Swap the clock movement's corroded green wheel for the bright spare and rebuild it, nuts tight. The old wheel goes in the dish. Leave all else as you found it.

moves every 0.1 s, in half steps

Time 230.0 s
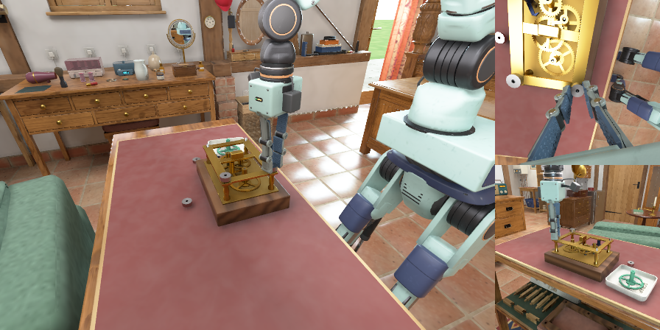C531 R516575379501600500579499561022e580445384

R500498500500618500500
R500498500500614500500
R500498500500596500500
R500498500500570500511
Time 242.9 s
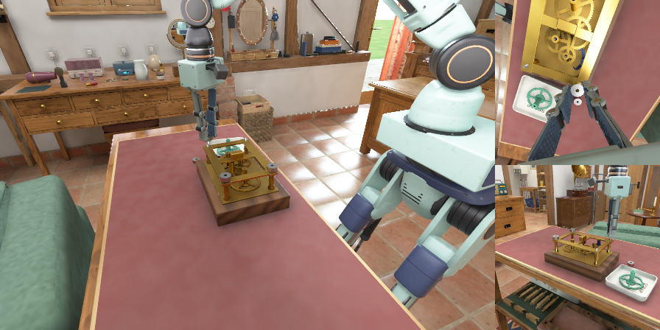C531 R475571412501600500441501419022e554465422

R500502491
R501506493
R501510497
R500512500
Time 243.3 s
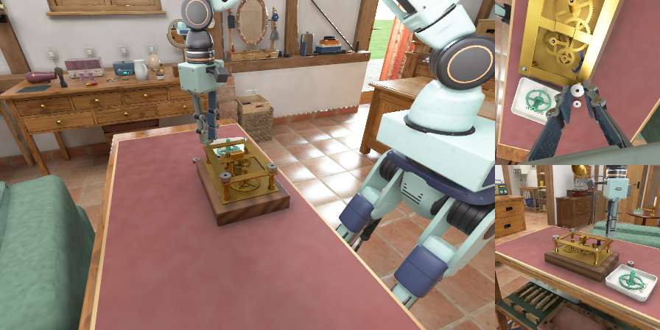C531 R475573410501600500441501419022e554465422

R500510500
R500510500
R500500500
hold
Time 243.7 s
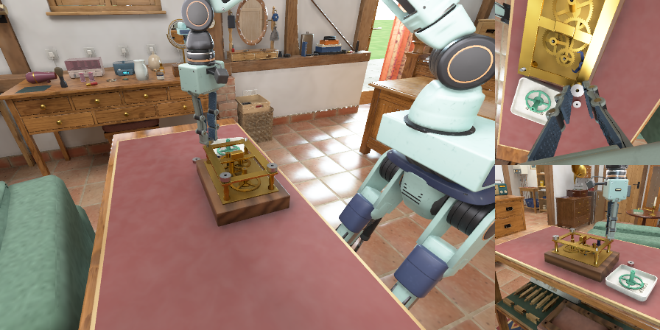C531 R475573411501600500441501419022e554465422

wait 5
R498502501
hold
R500506500
R500512500
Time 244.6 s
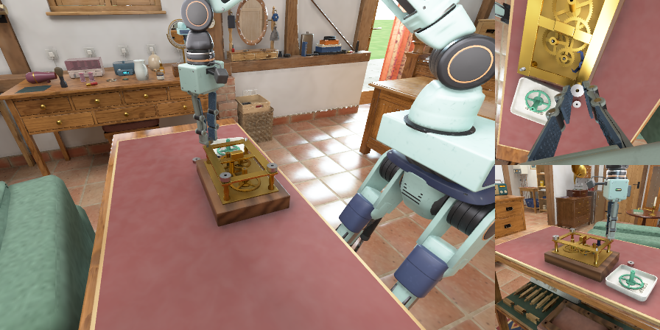C531 R475573411500600500441501419022e554465422

hold
R500500500
hold
hold
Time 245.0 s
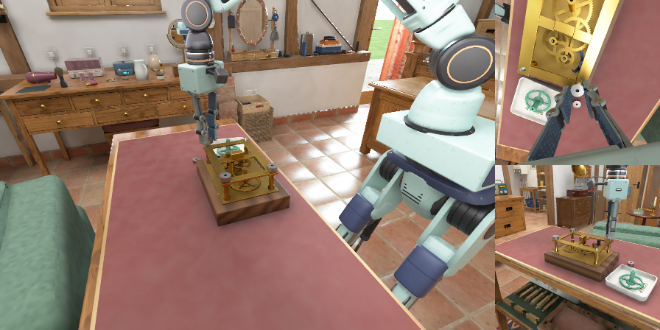C531 R475573411501600500441501419022e554465422

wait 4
R500502500
R500504500
R500508500
R500512500
hold
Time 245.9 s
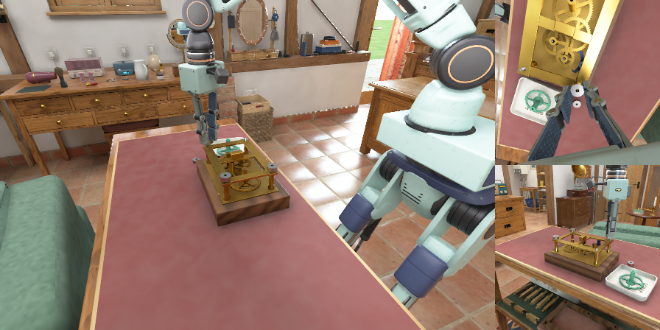C531 R475573411500600500441500419022e554465422

R498502501
hold
hold
hold
hold
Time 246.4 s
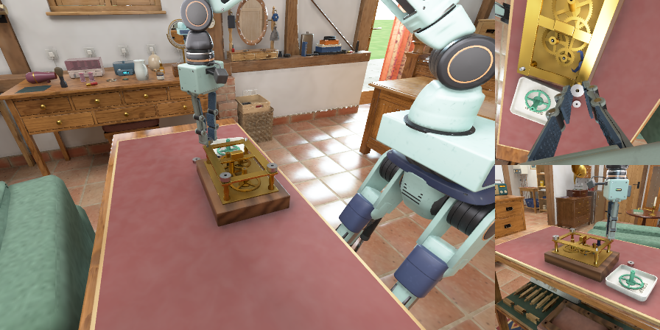C531 R475573411500600500441501419022e554465422

hold
R502498499
R502494499
R497490497
R491492495
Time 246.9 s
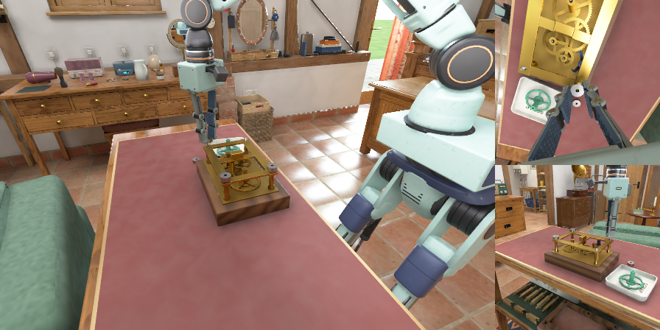C531 R475572410500600500441501419022e554465422

hold
R497500499
hold
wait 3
R498504501
